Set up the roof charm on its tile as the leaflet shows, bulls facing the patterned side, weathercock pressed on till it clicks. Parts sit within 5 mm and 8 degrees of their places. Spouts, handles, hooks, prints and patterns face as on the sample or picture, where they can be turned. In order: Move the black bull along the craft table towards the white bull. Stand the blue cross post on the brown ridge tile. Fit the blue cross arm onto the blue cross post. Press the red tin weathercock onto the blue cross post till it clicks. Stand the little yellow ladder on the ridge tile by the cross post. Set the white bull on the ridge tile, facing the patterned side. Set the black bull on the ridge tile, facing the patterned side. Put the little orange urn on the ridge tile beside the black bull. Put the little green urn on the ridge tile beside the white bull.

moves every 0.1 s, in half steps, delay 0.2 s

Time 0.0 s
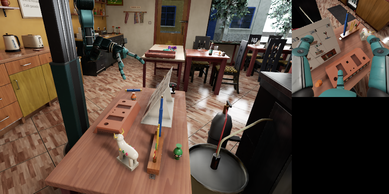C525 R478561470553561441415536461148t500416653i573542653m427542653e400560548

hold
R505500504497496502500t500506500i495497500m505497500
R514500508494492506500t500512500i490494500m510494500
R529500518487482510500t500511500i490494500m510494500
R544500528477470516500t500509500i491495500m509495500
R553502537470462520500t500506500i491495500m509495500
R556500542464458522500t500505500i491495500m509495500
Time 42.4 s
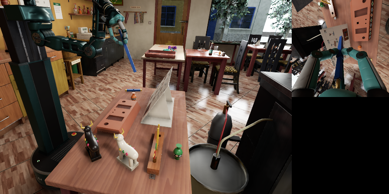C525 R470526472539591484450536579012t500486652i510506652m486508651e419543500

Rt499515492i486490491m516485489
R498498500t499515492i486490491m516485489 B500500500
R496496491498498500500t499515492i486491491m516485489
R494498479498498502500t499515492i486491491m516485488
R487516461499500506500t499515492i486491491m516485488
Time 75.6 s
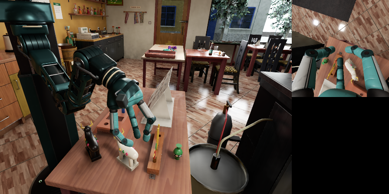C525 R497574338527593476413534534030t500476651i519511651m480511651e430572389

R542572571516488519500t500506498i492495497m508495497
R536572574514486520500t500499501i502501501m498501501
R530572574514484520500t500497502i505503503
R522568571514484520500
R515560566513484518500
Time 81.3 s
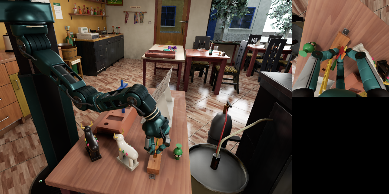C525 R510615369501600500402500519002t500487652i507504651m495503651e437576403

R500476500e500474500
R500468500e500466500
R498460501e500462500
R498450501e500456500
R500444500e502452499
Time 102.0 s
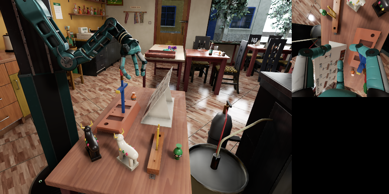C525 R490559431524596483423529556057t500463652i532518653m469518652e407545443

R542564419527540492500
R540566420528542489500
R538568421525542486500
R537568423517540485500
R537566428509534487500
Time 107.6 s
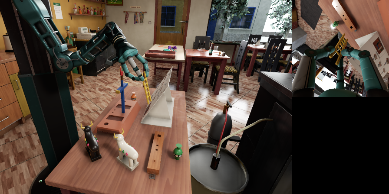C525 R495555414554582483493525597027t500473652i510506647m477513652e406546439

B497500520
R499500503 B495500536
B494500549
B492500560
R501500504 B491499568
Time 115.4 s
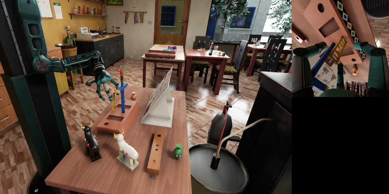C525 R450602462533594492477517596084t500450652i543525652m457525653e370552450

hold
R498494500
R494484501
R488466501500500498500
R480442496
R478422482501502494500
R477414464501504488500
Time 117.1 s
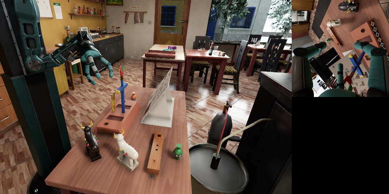C525 R450561425541579454500551586084t500450652i544525652m457525653e372552452

R578492417504534504500
R574492416510532497500
R572494414517534490500
R568496412521540486500
R560498417525544488500
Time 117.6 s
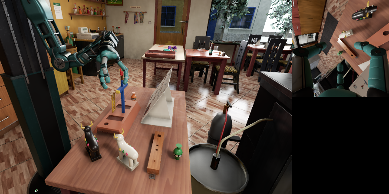C525 R467559405521581445520552583084t500450652i544525652m457525653e398549452

R546498432527546490500
R530498453523540494500
R514496473516528497500
R503496488508514499500
hold
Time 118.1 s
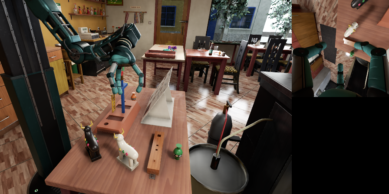C525 R481559385508591458558530576084t500450652i544525652m457525653e427532438

hold
R500500502500500500500
hold
hold
R500502500
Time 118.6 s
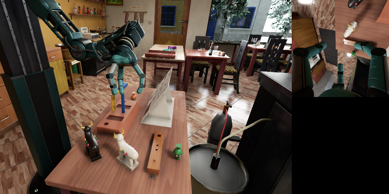C525 R481558385507591460561527574084t500450652i544525652m457525653e428532437

R500512500e500512500
R500524500e500526500
R500536500e500538500
R500546500e500542500
R500554500e498544500
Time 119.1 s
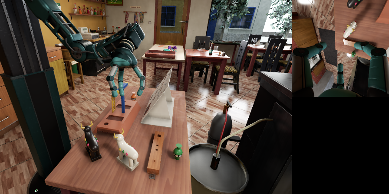C525 R481562385507591460561527574084t500450652i544525652m457525653e428536437

R500548500e498542500
R500540500e500540500
R500538500e500540500
R500540500e500540500
R500540500e500540500
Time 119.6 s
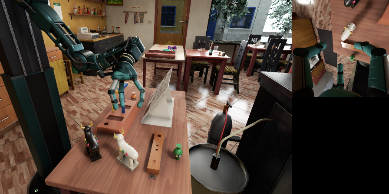C525 R481575384507591460561527574084t500450652i544525652m457525653e427548437

R500540500e500540500
R500540500e500542500
R500542500e500542500
R500540500e500542500
R500540500e500542500
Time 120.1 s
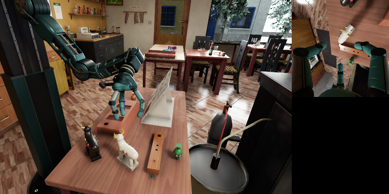C525 R481584384507591460561527574084t500450652i544525652m457525653e427556437

R500540500e500542500
R500538500e500542500
R500532500e502540498
R500520500e502530498
hold
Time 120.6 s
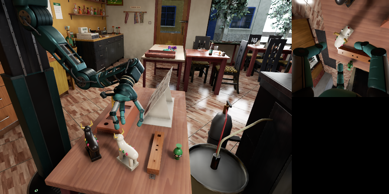C525 R481596385507591460561527574084t500450652i544525652m457525653e428570437

hold
hold
hold
R500512496t500499500m499501500
R503526492i501501500
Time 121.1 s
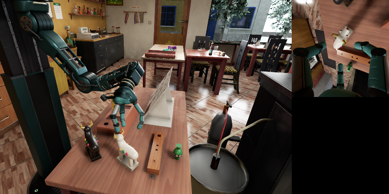C525 R481598385507591460561527574084t500450652i544525652m457525653e428571437

R505542488
R507556485
R508562481
R508562481
R507556485
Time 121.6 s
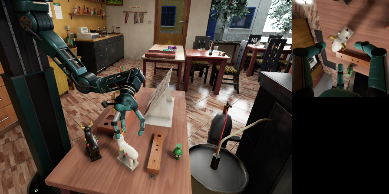C525 R482606382507591460561528574086t500449652i544526652m456526653e427572436

R507548487
R505536490
R503524492
hold
hold
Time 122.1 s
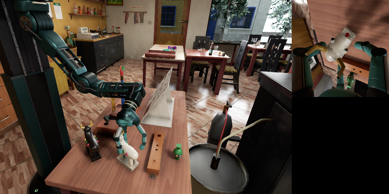C525 R484621378507591460561527574086t500449652i544526652m456526653e428570434

hold
hold
Rt500505500i496497500m504498500
hold
Rt500505500i496497500m504498500
Rt500505500i496498500m504497500
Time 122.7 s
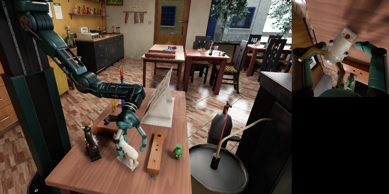C525 R484621378507591460561527574082t500451652i543525652m457525653e428570434

Rt500505500i496498500m504497500
Rt500505500i496498500m505497500
Rt500499500i496498500m505497500
Ri496498500m505497500
Rt500498500i496498500m505497500
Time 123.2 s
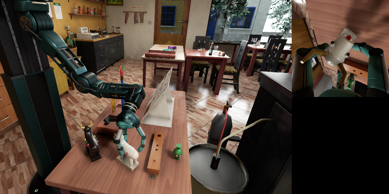C525 R484621378507591460561527574069t500458653i537521652m463521653e428570434

Ri496498500m505497500
Ri496498500m505497500
Ri496498500m505497500
Ri496498500m505497500
Ri496498500m505497500
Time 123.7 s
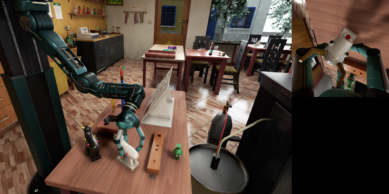C525 R484621378507591460561527574060t500455653i531518652m471517653e428570434

Ri496498500m505497500
Ri501500500m505497500
R500500500m505497500
Rt500505499i495497498m505497498
Rt500512498i486492496m512493494
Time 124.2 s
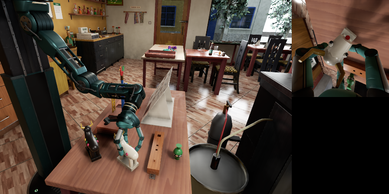C525 R484621378507591460561527574054t500455653i529517653m477513653e428570434

Rt500518496i480488492m518489490
Rt500519495m519489489
Rt500522495i490494496m519488490
Rt500520495i494496498m518488490
Ri494496498m518487490
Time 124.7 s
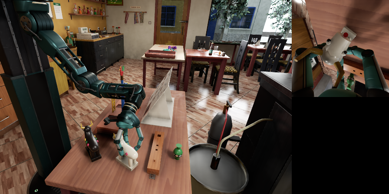C525 R484621378507591460561527574042t500456652i518510649m481511651e428570434

Ri494495497m517487490
R502492500i494495497m517486490
R502480500i494495497m516486490
R508458497i494494497m516485490
R523438492504502498500i494494497m516485490
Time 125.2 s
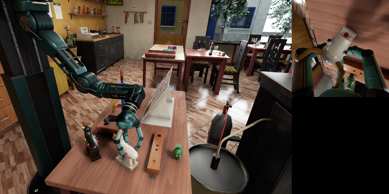C525 R484620378507591460561527574042t500456652i518510649m481511651e428570434

R539422486507502495500i494494497m515484490
R554414483511502493500i495494497m515484490
R560410483513502491500i495494497m515483490
R562404486513500489500i495494498m515483490
R559404495515498489500i496494498m514482490
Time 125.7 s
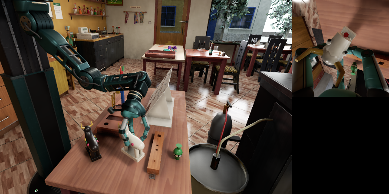C525 R494602375511593466563520575042t500456652i518510649m481511651e439558429

R558404507515496487500i496494498m514482490
R558410521513492487500i496494498m514482490
R559416537511488487500i497494498m514481490
R559424554509484487500i497494498m514481490
R558432566505482486500i498494498m514481490
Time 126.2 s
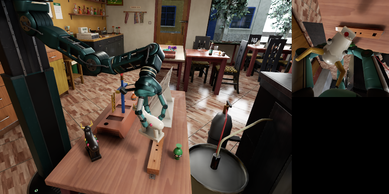C525 R510577377522595479561504579042t500456652i518511650m481511651e449538425

R553438575499482488500i498494498m514481490
R549442581497482490500i498494499m514481490
R546446587495480491500t499520495i498494499m514481490
R542450590493480493500t499520495i499494499m514481490
R536458592491482493500t499520495i499493498m514481490
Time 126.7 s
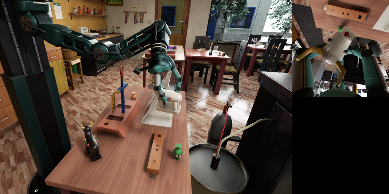C525 R524562394534593485549497587042t500456652i519511650m481511651e454532433

R530464589491484493500t499520495i499493498m514481490
R521474574492486495500t499520495i499493498m514481490
R513482551496490496500t499520495i500493499m514481490
R506490527498494498500t499520495i500493499m514482490
R501496508t499520495i500493499m514482490
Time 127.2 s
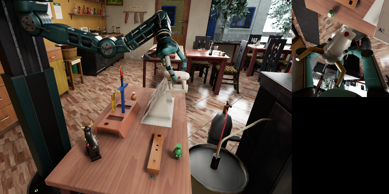C525 R534551418542589484534502594042t500456652i519511650m481511651e457529448

Rt499520495i500493499m514482490
R500500500t499520495i500492499m514482490
Rt499520495i500492499m514482490
Rt499520495i500492499m514482490 B497500500
Rt499520495i500492498m514482490 B487500500
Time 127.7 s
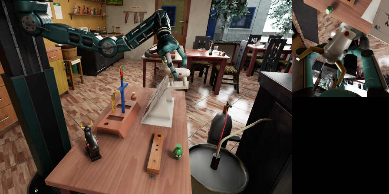C525 R534550420543589484532502595042t500456652i519511650m481511651e457529449

Rt499520495i501492498m514482490 B473500500
Rt499520495i501492498m514482490 B459500501
Rt499520495i501492499m514482490 B448500501
Rt499520495i501491499m514482490 B441500501
Rt499520495i501491499m514482490 B438500501
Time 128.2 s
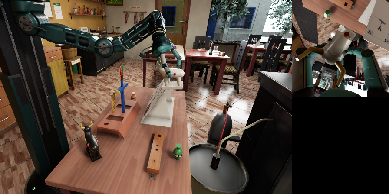C525 R524551426542589484532502595042t500456652i519511650m481511651e443529456

Rt499520495i501491499m514482490 B440500501
Rt499520495i502491499m514482490 B445500500
Rt499520495i502491499m514482490 B452500500
Rt499520495i502491499m514482490 B463500500
Rt499520495i502491499m514482491 B477500500
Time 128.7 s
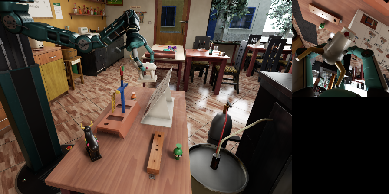C525 R495550442543589484532502595042t500456652i519511650m481511651e416529471

Rt499520495i502491499m514482491
R509506495t499520495i502491499m514482490
Rt499520495i502491499m514482490
Rt499520495i502491499m514482490
Rt499520495i502491499m514482490
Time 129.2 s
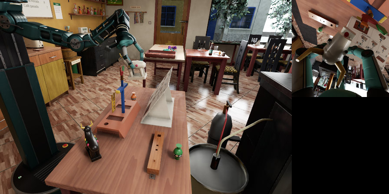C525 R489550446543589484532502595042t500456652i519511650m481511652e411530474

Rt499520495i502491499m514482490
Rt499520495i502491499m514482490
Rt499520495i502491499m514482490
Rt499520495i502491499m514482490
Rt499520495i502491499m514482490
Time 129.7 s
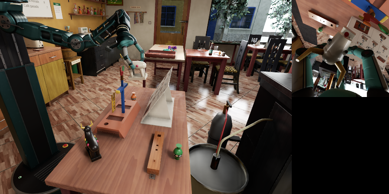C525 R488550446543589484532502595042t500456652i519511650m481511652e411529474

R498496504t499520495i502491499m514482490
R499494516498498500500t499520495i502491499m514482490
R503492532496494498500t499520495i502491499m514482490
R509490559494490497500t499520495i502491499m514482490
R510488583492486497500t499520495i502491499m514482490
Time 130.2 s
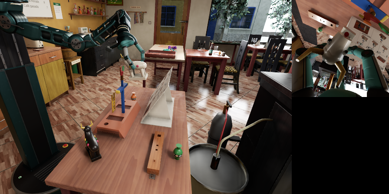C525 R489549448543589484531502595042t500456652i519511650m481511652e411530476

R507492601490484499500t499520495i502491499m514482490
R500500608488482501500t499520495i502491499m514482490
R496514608488480501500t499520495i502491499m514482490
R492528606488480503500t499520495i502491499m514482490
R487544599487482507500t499520495i502491499m514482490
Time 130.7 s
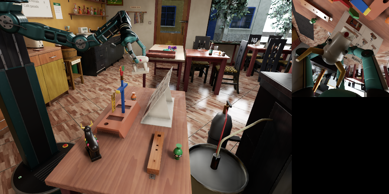C525 R490548472546587483517511598042t500456652i519511650m481511652e409532492

R482556591489482511500t499520495i502491499m514482490
R475572578489484513500t499520495i502491499m514482490
R470580564489488513500t499520495i502491499m514482490
R467590549491492513500t499520495i502491499m514482490
R465596533493498513500t499520495i502491499m514482490
